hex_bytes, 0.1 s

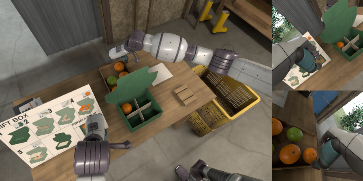R -80 823 674, 1 97 25, -100 1 -1, 47, tips 22 12 153, 22 104 155, 9 54 93. L -113 669 169, 0 100 1, 35 1 -94, 14, tips 22 -41 153, 30 -75 154, 6 -75 155. Base. Camera 910, 4 87 49, 100 -5 0

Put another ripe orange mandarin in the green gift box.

8188088738008008009BF800800800800800800800800800800800800800800800E1C800800800800800800800800800800800800
